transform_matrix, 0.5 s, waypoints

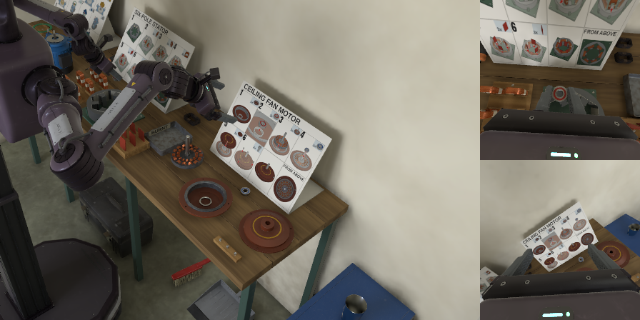R 464 -461 426, 81 -9 -57, -34 -88 -33, 110. L 498 220 144, 58 -1 -82, -1 -100 0, 31. Base. Camera -346 -1308 1266, 54 51 -67, 74 -67 9
right matrix: 0.473 -0.337 0.814 0.464 -0.464 -0.881 -0.094 -0.461 0.748 -0.333 -0.573 0.426; gripper: 0.110
left matrix: 0.815 -0.011 0.579 0.498 -0.008 -1.000 -0.007 0.220 0.579 0.001 -0.815 0.144; gripper: 0.031
base: 0.000 0.000 0.000

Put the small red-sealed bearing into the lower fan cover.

right matrix: 0.474 -0.337 0.813 0.464 -0.465 -0.880 -0.095 -0.461 0.748 -0.333 -0.574 0.426
left matrix: 0.816 -0.008 0.578 0.478 -0.007 -1.000 -0.004 0.210 0.578 -0.001 -0.816 0.212; gripper: 0.019
